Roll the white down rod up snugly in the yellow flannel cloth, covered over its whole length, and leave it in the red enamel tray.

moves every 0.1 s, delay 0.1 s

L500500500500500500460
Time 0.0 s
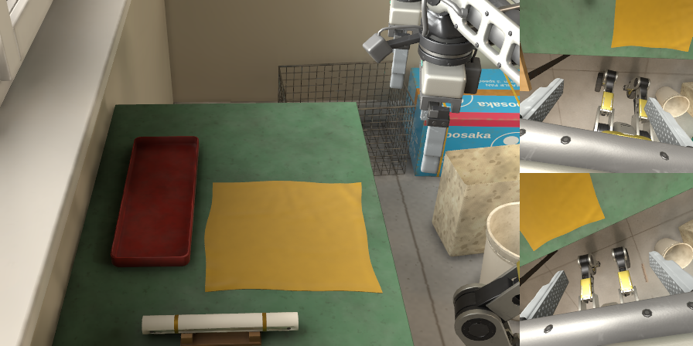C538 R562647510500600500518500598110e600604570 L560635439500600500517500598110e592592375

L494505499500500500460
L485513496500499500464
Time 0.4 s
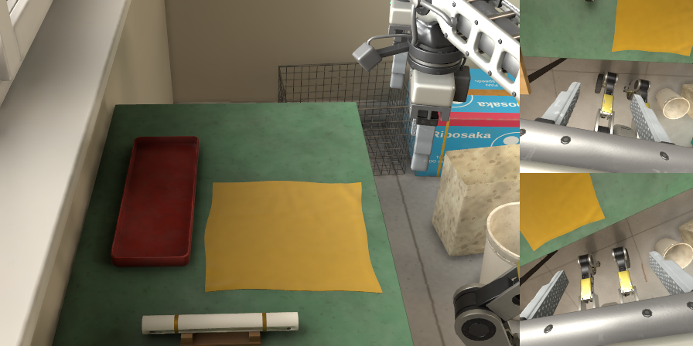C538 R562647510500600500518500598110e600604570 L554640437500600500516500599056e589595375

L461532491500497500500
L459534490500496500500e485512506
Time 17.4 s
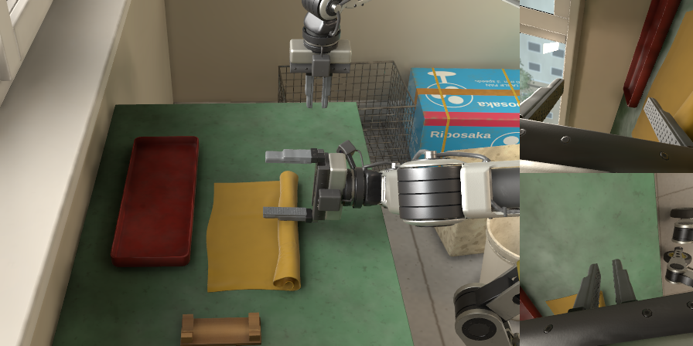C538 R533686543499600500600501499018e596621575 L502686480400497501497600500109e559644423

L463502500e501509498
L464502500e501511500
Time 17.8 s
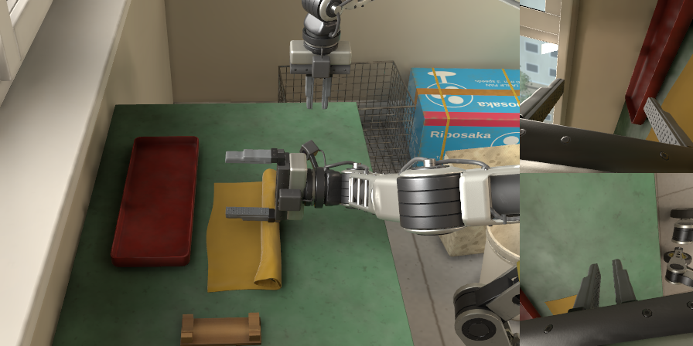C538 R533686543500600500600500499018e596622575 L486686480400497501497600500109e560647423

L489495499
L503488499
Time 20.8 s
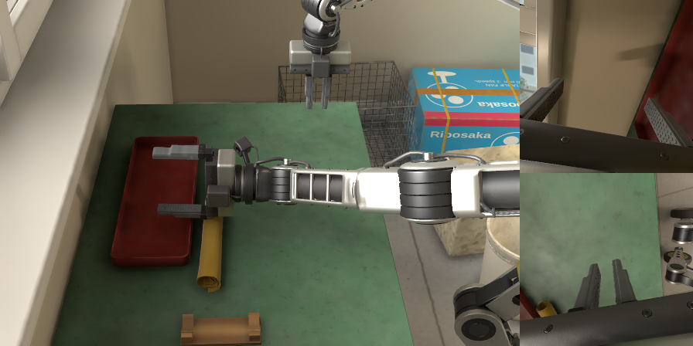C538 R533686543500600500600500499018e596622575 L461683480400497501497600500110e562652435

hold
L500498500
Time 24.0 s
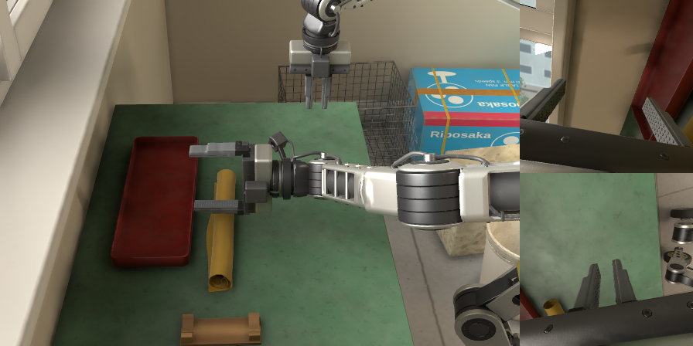C538 R533686543500600500600500499018e596622575 L478681478400508501508600500074e559641420

L528499481500500473488
L531501480500500470500
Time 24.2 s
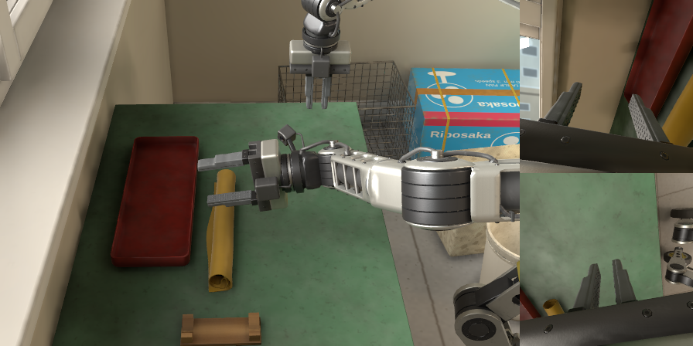C538 R533686543500600500600500499018e596622575 L484681474404527501527596500062e559634412

L532504480501499470500
L531509481501498469500
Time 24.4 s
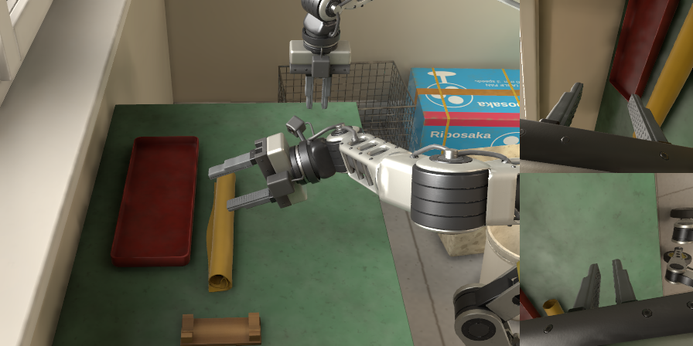C538 R533686543500600500600500499018e596622575 L491682469412547500547588500062e560629405

L530512482501497469500e506484482
L530513482502496469500e506487484
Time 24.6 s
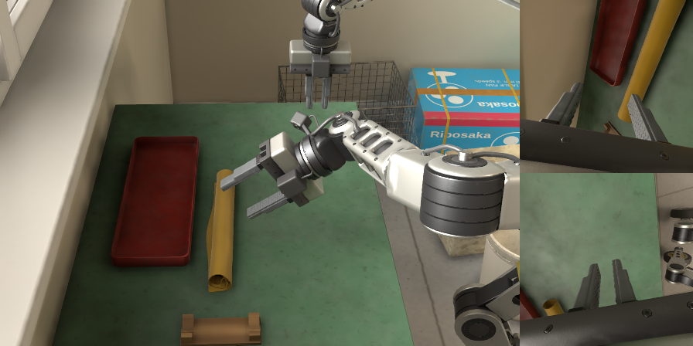C538 R533686543500600500600500499018e596622575 L498685465425566499566575502062e562626401

L530514483503495469500
L530515483502495469500
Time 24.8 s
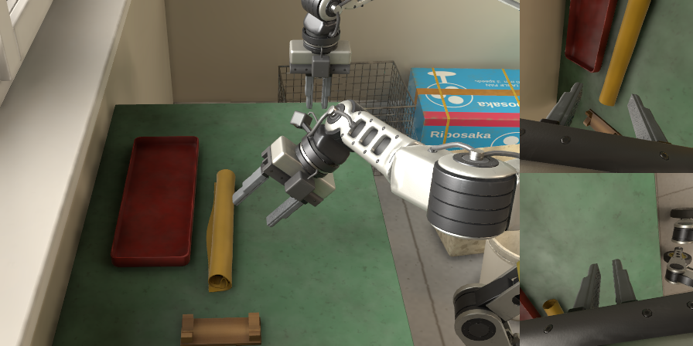C538 R533686543500600500600500499018e596622575 L504687461442582498581558506062e563624398

L530515483502496469500
L530514484503496470500
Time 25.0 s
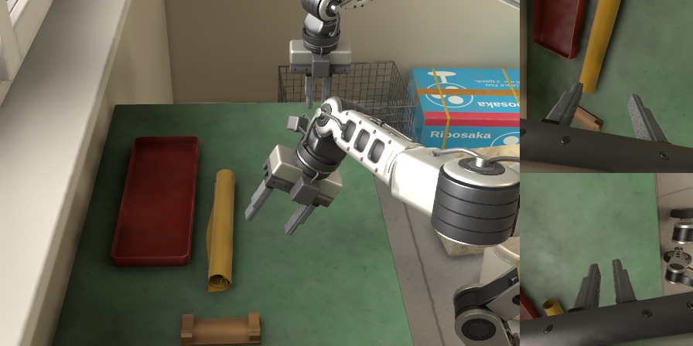C538 R533686543500600500600500499018e596622575 L511691458462593498592538509062e563625396

L529512485502496471500
L525509488502497476500
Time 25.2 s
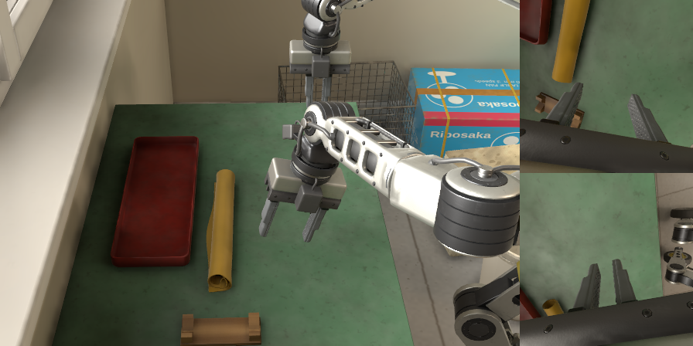C538 R533686543500600500600500499018e596622575 L517693454483599499598517512062e564627394

L518506492501497483500
L510504495500498491500
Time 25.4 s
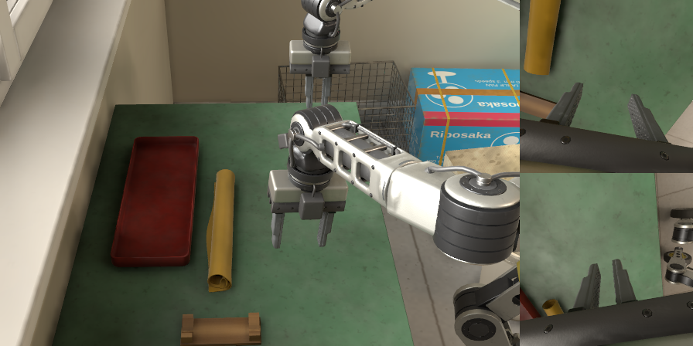C538 R533686543500600500600500499018e596622575 L521695452497600500599503515062e564629394

hold
hold
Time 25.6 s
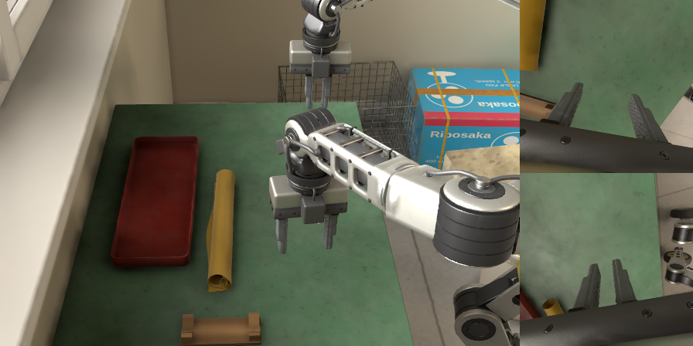C538 R533686543500600500600500499018e596622575 L522695452500600500599500515062e564629394

L499500500500500500500
hold
hold
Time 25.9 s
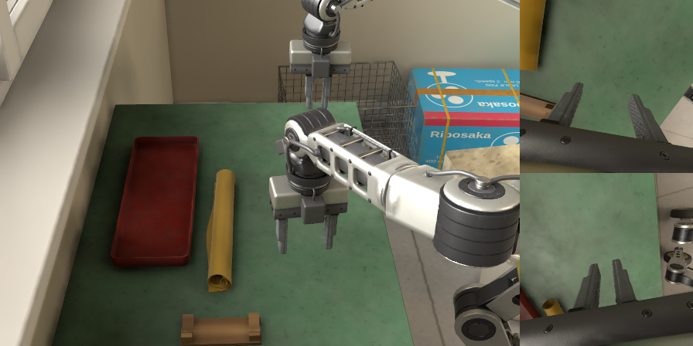C538 R533686543500600500600500499018e596622575 L522695452500600500599500515062e564629394

B501500499
B509500494
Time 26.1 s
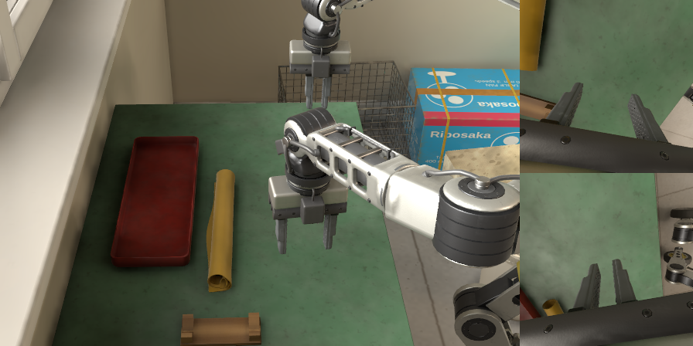C538 R533686543500600500600500499018e596622575 L522695452500600500599500515062e563629394

L500500500 B523500484
B539499474
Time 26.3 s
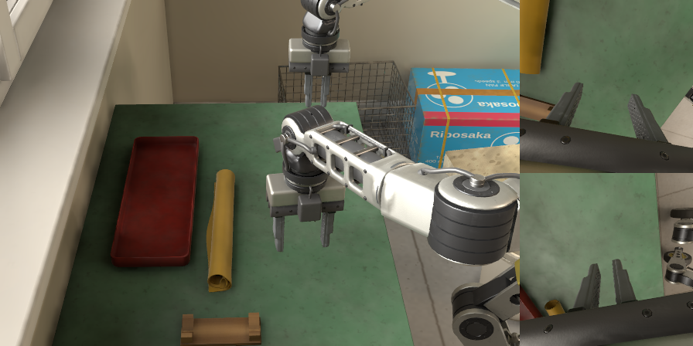C538 R530686546499600500600501497018e595622577 L518695455499600500599501513062e558629396

R498502502 L498501501 B549498468
B553498465
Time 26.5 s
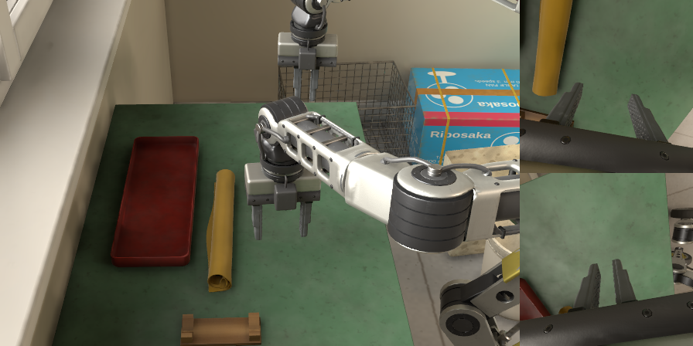C538 R523686554499600500600501492018e589622582 L507695464499600500600501508062e544629403

L500500501 B550499467
B540499473
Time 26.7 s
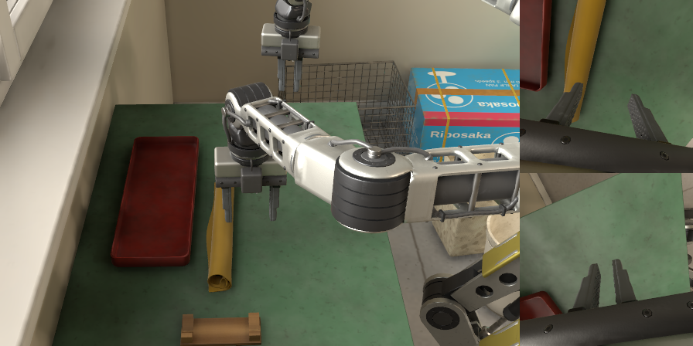C538 R517686564500600500599500487018e584622588 L495695475500600500600500503062e529629412

B526499482
L502499498
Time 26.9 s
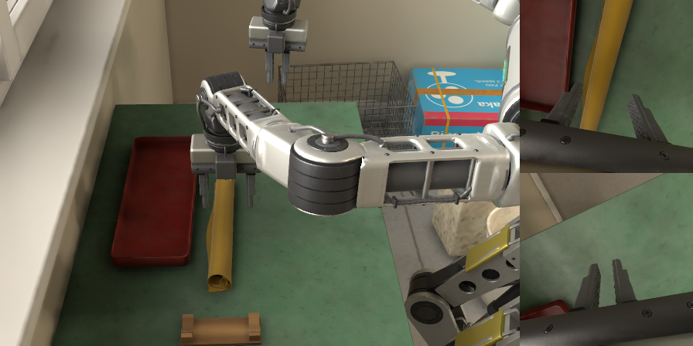C538 R513687569500600500599500484018e581622591 L489695481500600500600500500062e521629417

hold
R501498498
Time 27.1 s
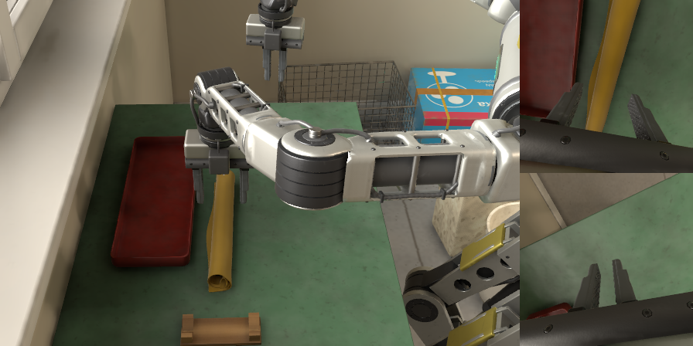C538 R513686569500600500599500483018e581622591 L489695481500600500600500500062e521629417

hold
L499500501
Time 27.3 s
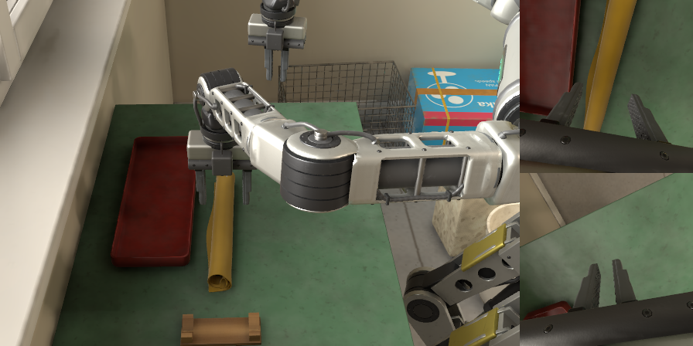C538 R513686569500600500599500484018e582622591 L489695481500600500600500500062e521629417

hold
hold
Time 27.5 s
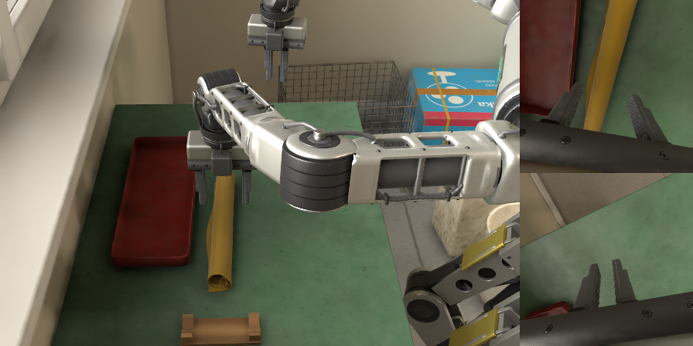C538 R513686569500600500599500484018e582622591 L489695481500600500600500500062e521629417

hold
L498510499
L496520498
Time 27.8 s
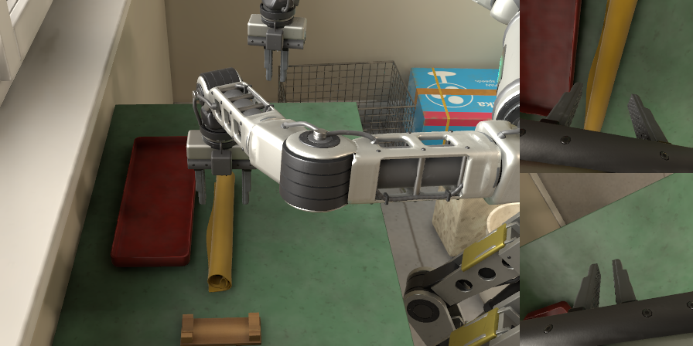C538 R513686569500600500599500484018e581622591 L489695481499600500600501500062e521630417

L496525498500499499500
L498525500
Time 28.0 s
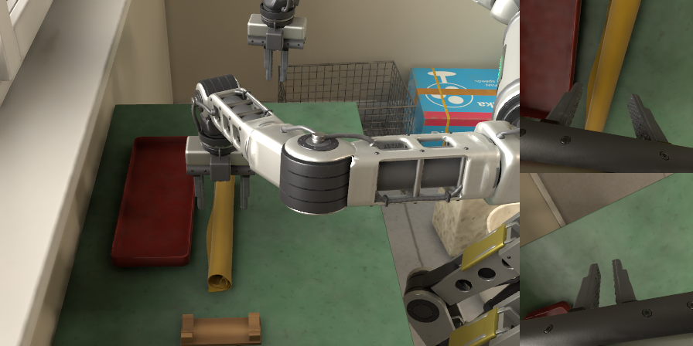C538 R513686569500600500599500484018e581622591 L488700480500600500600500500062e521633418

L500523500
L500518500
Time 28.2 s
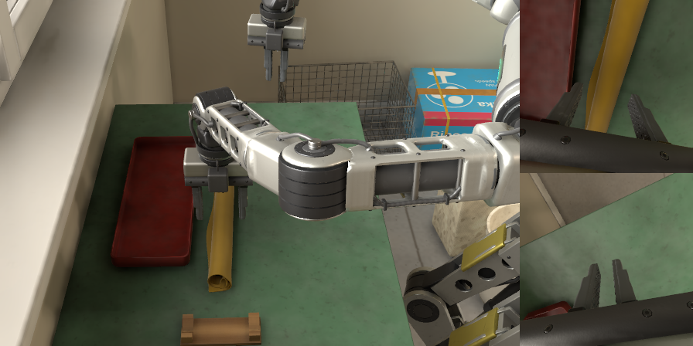C538 R513686569500600500599500484018e581622591 L488706480500600500600500500062e521636418

L500510500
hold
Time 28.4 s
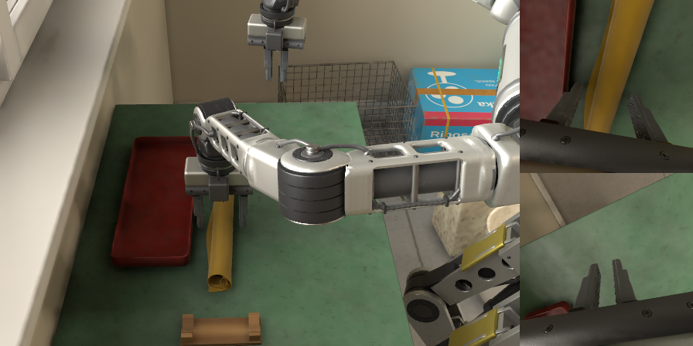C538 R513686569500600500599500484018e581622591 L488709480500600500600500501062e521637419

L500500500
hold
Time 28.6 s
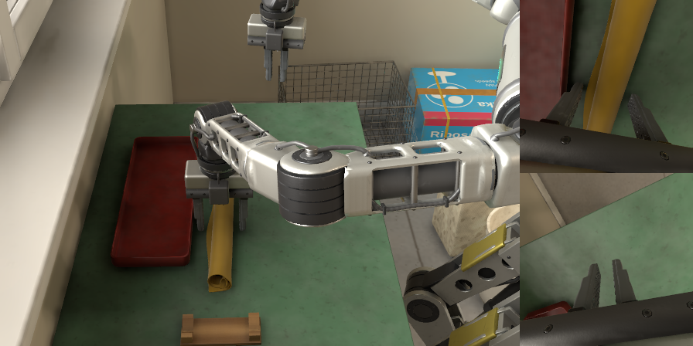C538 R513686569500600500599500484018e581622591 L488709480500600500600500501062e521637419

L500500500500500500460
L500500500500500500460
L500500500500500500460
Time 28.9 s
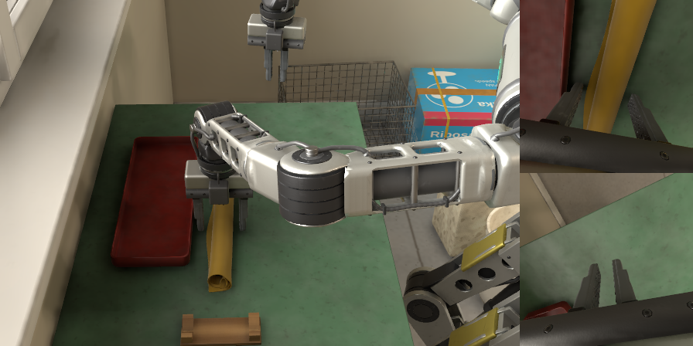C538 R513686569500600500599500484018e581622591 L488710480500600500600500501035e521637419

L500500500500500500490
L500500500500500500490
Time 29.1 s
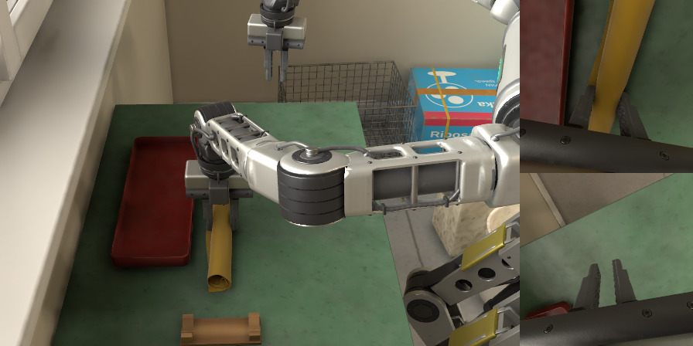C538 R513686569500600500599500484018e581622591 L488710480500600500600500501031e521637419

L500500500500500500490
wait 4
L500487500
L499474501e501484498
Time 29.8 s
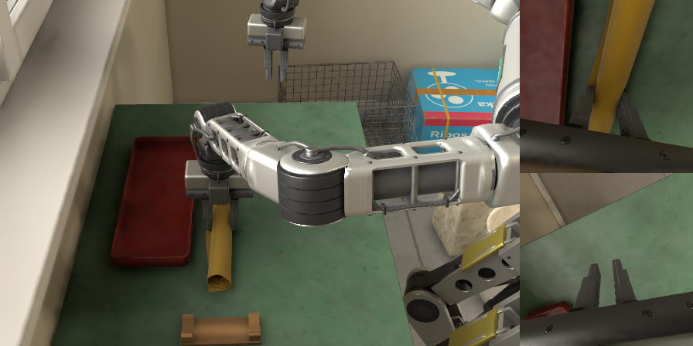C538 R513686569500600500599500484018e581622591 L488708480500600500600500500031e521636418

L496464504500500502500
L491462508500500503500
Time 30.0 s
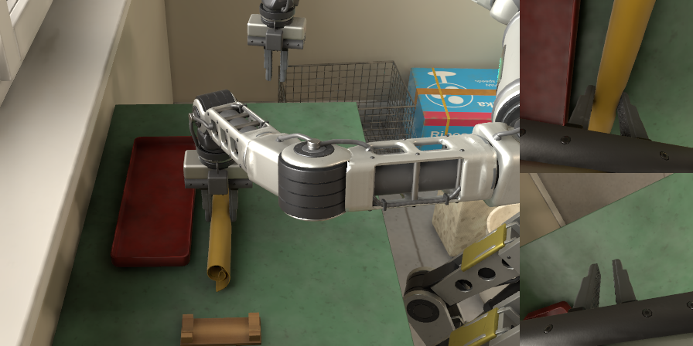C538 R513686569500600500599500484018e581622591 L487700481499600500600501501031e521632418

L479474519500500507500
L468489530500499511500
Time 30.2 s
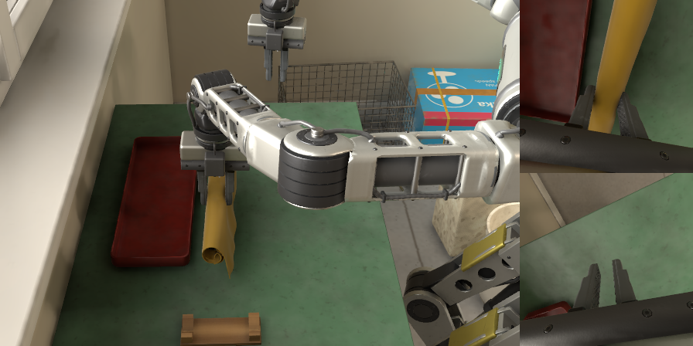C538 R513686569500600500599500484018e581622591 L483694484495600500600505501031e520629422

L462498535500499513500
L461501534500500513500
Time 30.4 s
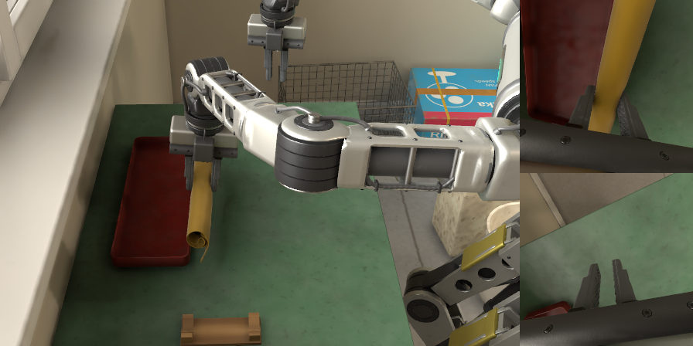C538 R513686569500600500599500484018e581622591 L475693492486599500599514502031e520630431

L462506524500500510500e502506538
L462510514500500507500
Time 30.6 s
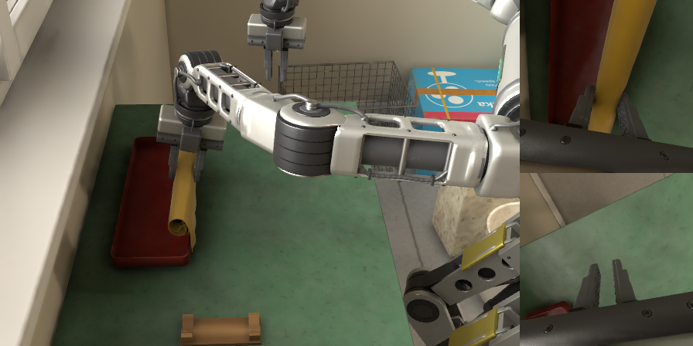C538 R513686569500600500599500484018e581622591 L467695498478598499598522501031e520632440

L464513506
L470515501
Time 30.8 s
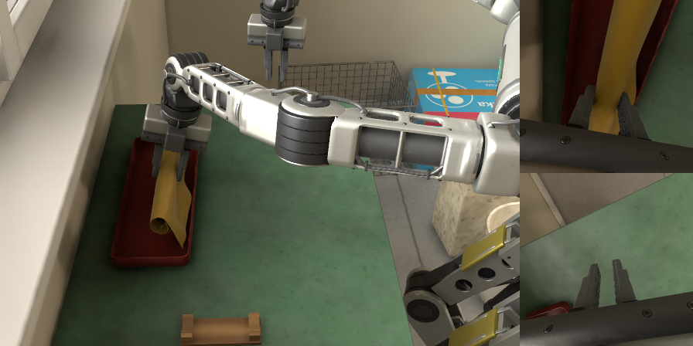C538 R513686569500600500599500484018e581622591 L459697500476597500597524501031e521635447

L485517499
L501518499
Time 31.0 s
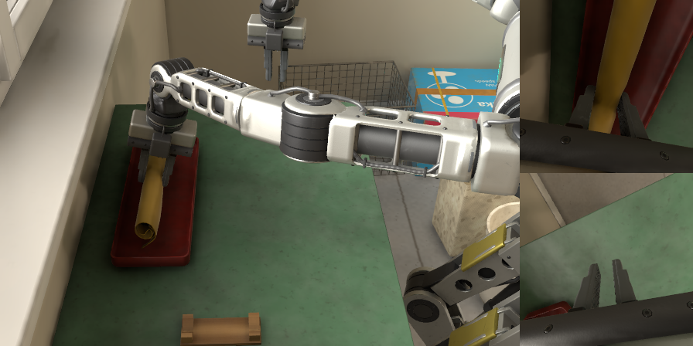C538 R513686569500600500599500484018e581622591 L455701500476597500597524501031e523638452

L512517500
L516514500
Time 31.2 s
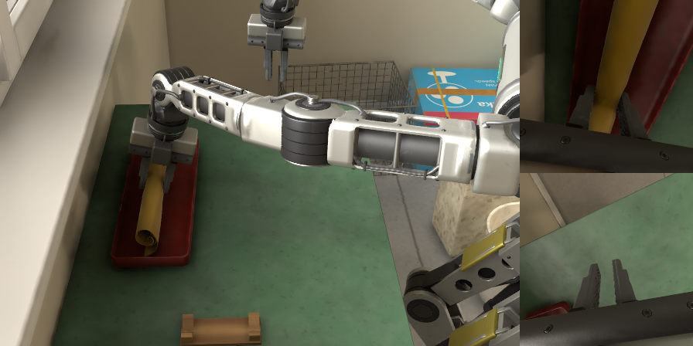C538 R513686569500600500599500484018e581622591 L458705500475597500597525501031e522640450

L516510500
L515506500
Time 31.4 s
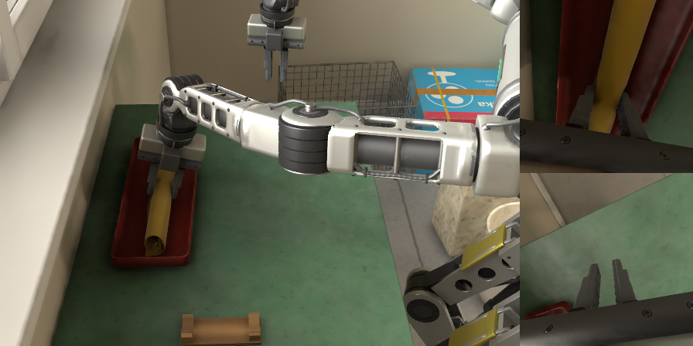C538 R513686569500600500599500484018e581622591 L461707500475597500597525501031e521640446

L509503500
hold
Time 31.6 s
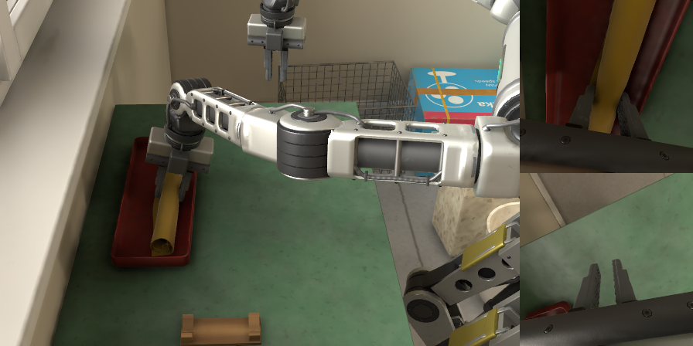C538 R513686569500600500599500484018e581622591 L463708500475597500597525501031e521640444

hold
L501500500501500500510
hold
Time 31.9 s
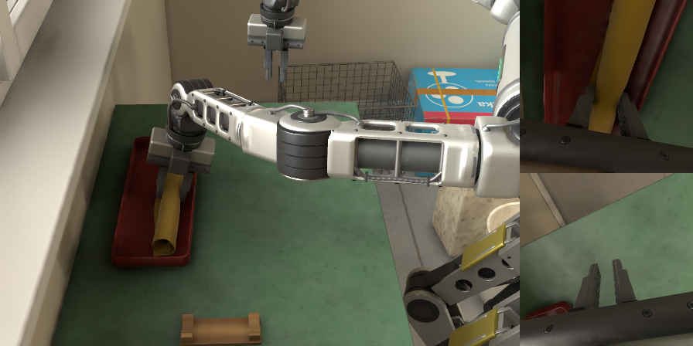C538 R513686569500600500599500484018e581622591 L463708500475597500597525501031e521640444

hold
hold
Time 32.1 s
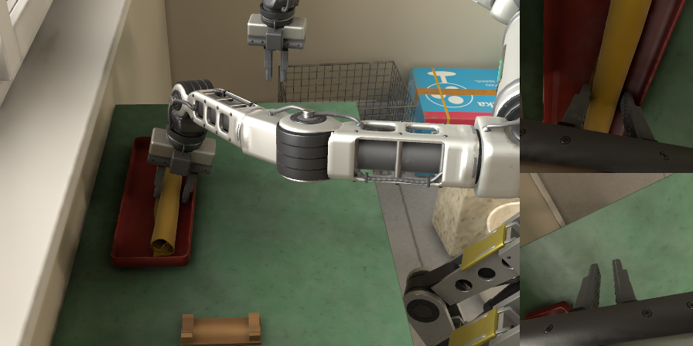C538 R513686569500600500599500484018e581622591 L464708500475597500597525502041e521640444

hold
hold
L502490500499500500500e500490499
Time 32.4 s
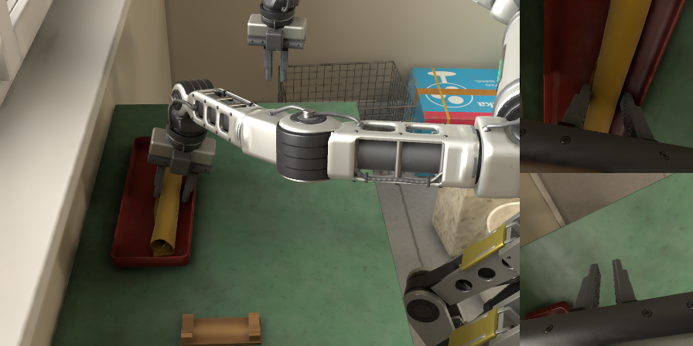C538 R513686569500600500599500484018e581622591 L464708500475597500597525502041e521640444

L505479500
L507471500
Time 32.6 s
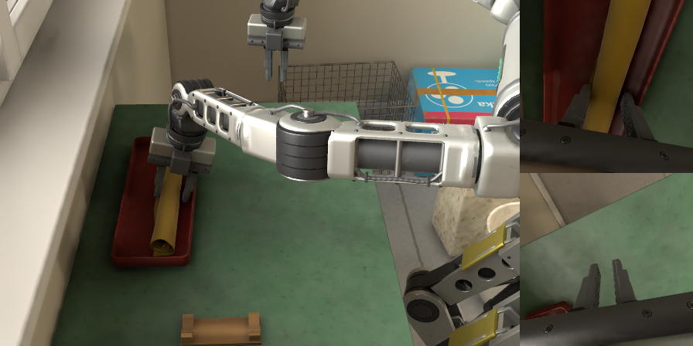C538 R513686569500600500599500484018e581622591 L464705500475597500597525501041e520636443

L510469500
L516467501
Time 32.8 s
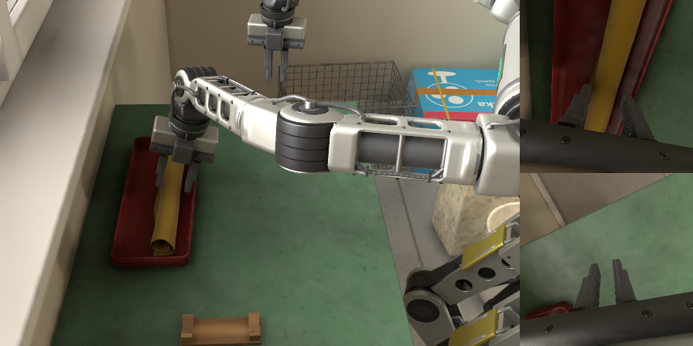C538 R513686569500600500599500484018e581622591 L466699500475597500597525501041e520632440

L522467501
L527469501
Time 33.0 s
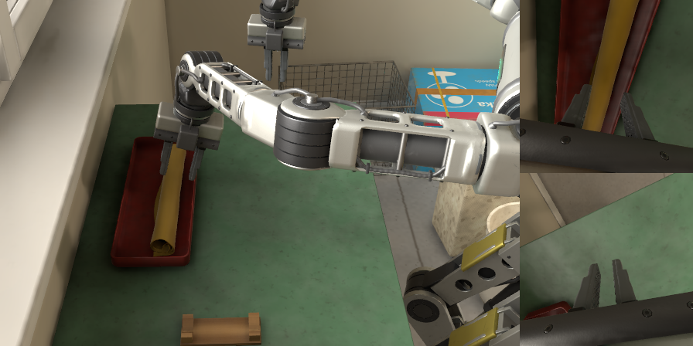C538 R513686569500600500599500484018e581622591 L470691500475597500597525501041e520628437

L528473501e502479489
L523479501
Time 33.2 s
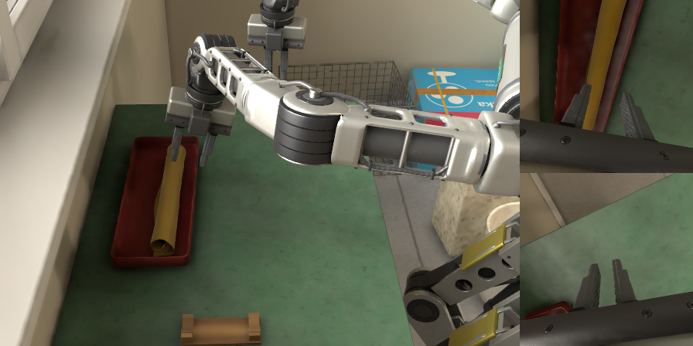C538 R513686569500600500599500484018e581622591 L476685500475597500597525501041e521624434

L516485500
L509493500
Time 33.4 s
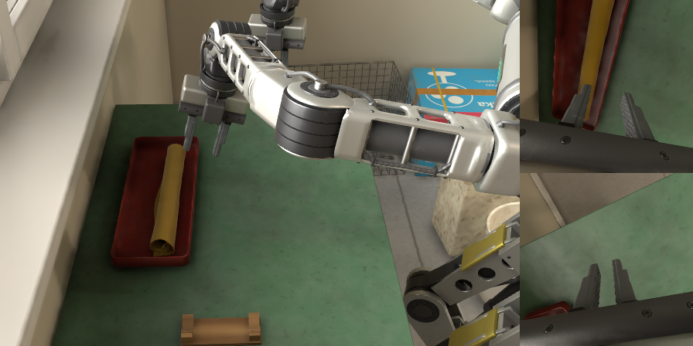C538 R513686569500600500599500484018e581622591 L481681500475597500597525501041e521621433

L503498500
hold
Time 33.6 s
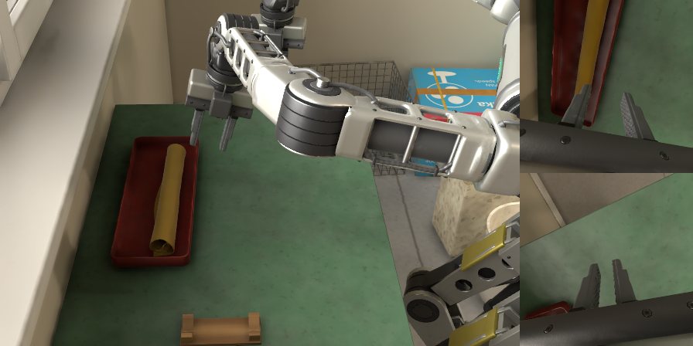C538 R513686569500600500599500484018e581622591 L482679500475597500597525502041e521621433

hold
hold
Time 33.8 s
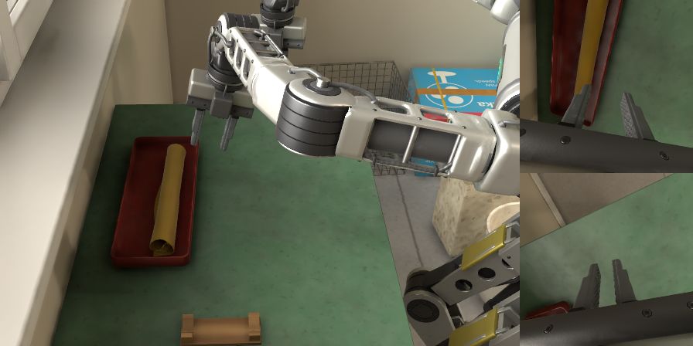C538 R513686569500600500599500484018e581622591 L482679500475597500597525502041e521621433

hold
hold
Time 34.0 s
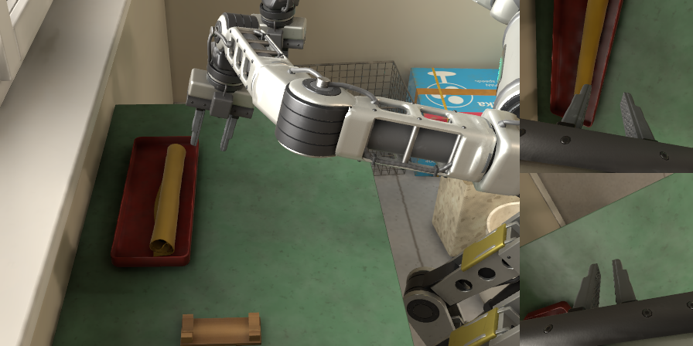C538 R513686569500600500599500484018e581622591 L482679500475597500597525501041e521621433

hold
hold
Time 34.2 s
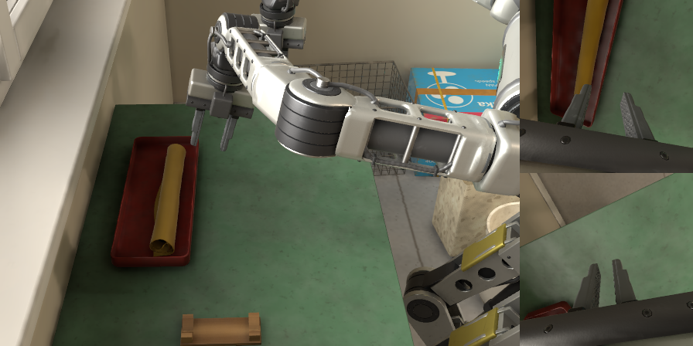C538 R513686569500600500599500484018e581622591 L482679500475597500597525501041e521621433

hold
hold
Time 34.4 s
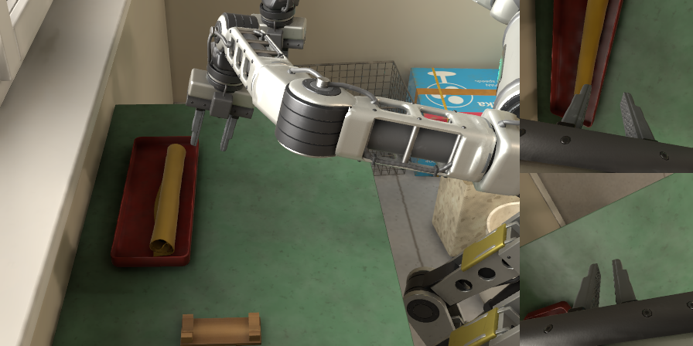C538 R513686569500600500599500484018e581622591 L482679500475597500597525501041e521621433

done
